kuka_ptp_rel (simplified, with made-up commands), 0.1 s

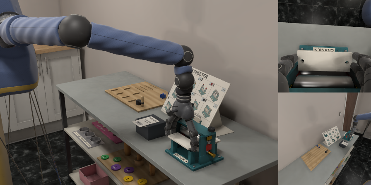R joints 110 66 -130 75 -71 15 -5, 731 -755 107, -2 4 -100, -25 97 4, 138, tips 0 -79 178, 15 81 179, -15 82 179. Torso joints 749. Base. Camera 194 -2004 812, 26 90 -34, 96 -28 -3

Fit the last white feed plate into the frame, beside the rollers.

PTP_REL {A1 -0.50, A2 0.17, A3 0.42, A4 0.07, A5 0.23, A6 -0.29, A7 0.01}
GRIP(123.4)
